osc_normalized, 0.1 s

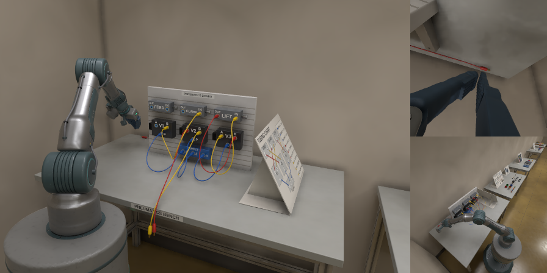R 759 352 111, 66 4 -75, -7 100 -1, 4. Base. Camera -523 -722 593, 85 43 -31, 46 -89 3

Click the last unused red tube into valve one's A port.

[0.117, 0.020, -0.069, 0.000, 0.000, 0.000, 0.85, 0.000, 0.000, 0.000]
